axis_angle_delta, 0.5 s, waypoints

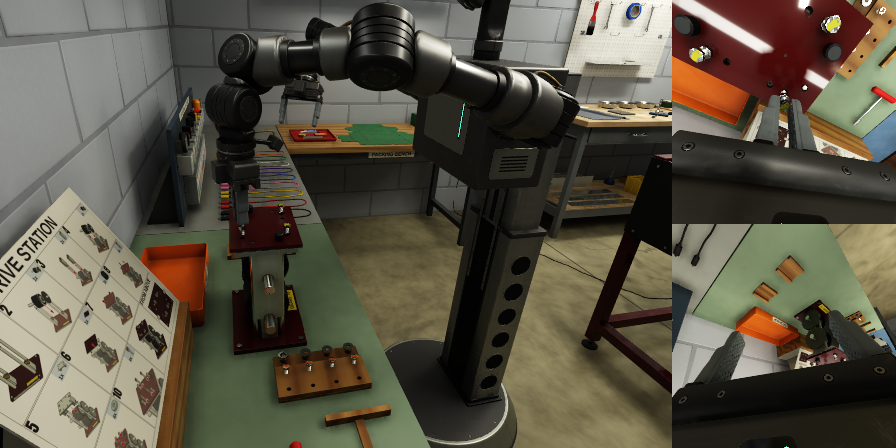R 454 -334 1122, 25 40 -88, -85 53 0, 100. L 655 202 1053, 0 0 -100, -27 96 0, 12. Camera 667 950 1394, -24 -87 -43, -97 24 4

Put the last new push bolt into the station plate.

right position: 0.0 0.1 0.0; rotation: -0.62 0.13 -0.77 0.1
left position: 0.0 0.1 -1.4; rotation: -0.33 0.24 -0.91 0.1; gripper: 0.0
